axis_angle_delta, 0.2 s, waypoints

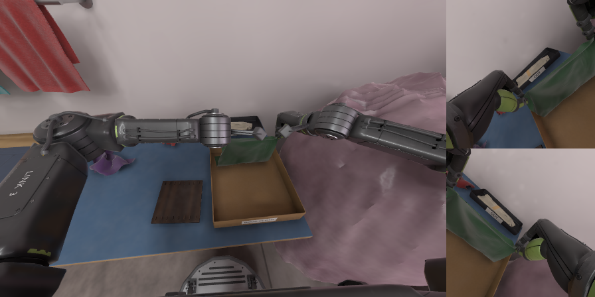R 509 -231 979, 26 1 -97, 95 20 25, 0, tips 12 41 125, 17 50 125, 6 45 63, -10 43 56, -22 42 51. L 497 -25 978, 25 2 -97, -96 12 -24, 0, tips 18 -39 125, 17 -51 126, 6 -45 63, -10 -43 56, -22 -42 51. Base. Head -3 46. Camera 103 -6 1344, 69 -3 -72, -5 -100 0

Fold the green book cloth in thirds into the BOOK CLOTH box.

right position: 0.2 0.0 -0.8; rotation: 0.59 -0.34 0.73 0.5; thumb: 0.5 2.2 -0.9; index: 0.4 -2.0 -0.9; middle: 0.0 0.0 0.0; ring: 0.0 0.0 0.0; little: 0.0 0.0 0.0
left position: 0.3 0.0 -0.8; rotation: 0.23 -0.73 -0.64 0.5; thumb: 0.0 -2.4 -1.0; index: 0.4 2.2 -1.0; middle: 0.0 0.0 0.0; ring: 0.0 0.0 0.0; little: 0.0 0.0 0.0
base: 0.0 0.1 0.0
